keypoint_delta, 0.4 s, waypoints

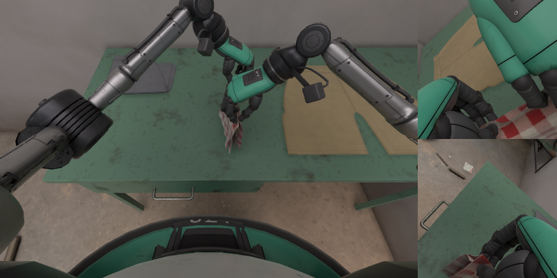R 77 374 291, 1 100 0, -100 1 -2, 0, tips 15 41 123, 21 56 125, 4 56 125, -13 51 122, -28 53 109. L 78 374 414, 0 100 0, -100 0 -2, 0, tips 16 -43 122, 21 -57 125, 4 -56 124, -12 -53 122, -27 -54 110. Base. Head 0 56. Camera 1371, 0 86 52, 100 0 0

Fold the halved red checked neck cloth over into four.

R500500500t502516494i499490496m500495498r500500500l500500500 L500500500t501486494i499509497m500503499r500500500l500500500 B500500500 E499499
